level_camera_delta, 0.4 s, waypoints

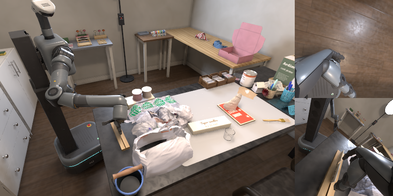R -186 741 714, 3 100 2, -32 0 95, 53, tips 16 0 124, 28 93 125, 6 44 75, -13 40 66. L -688 1068 1426, 90 41 -13, 36 -89 -28, 96, tips 17 13 122, 29 -106 123, 6 -107 125, -18 -107 121. Base. Camera 1570, -1 59 81, 100 1 0

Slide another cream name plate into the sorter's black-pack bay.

R504524493500500500501t500501500i500500500m500500500r500500500 L500500500m500500500 B500500500
